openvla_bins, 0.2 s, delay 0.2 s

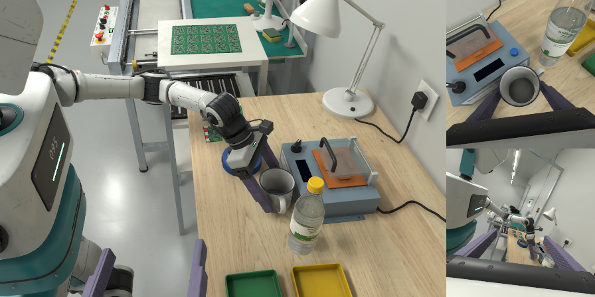R -98 150 518, 6 -62 78, 97 -15 -20, 128. L 128 108 931, 50 75 43, -36 63 -69, 101. Camera 1648, 0 -73 -68

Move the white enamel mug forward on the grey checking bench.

128 128 128 128 128 128 255 128 128 128 128 128 128 125
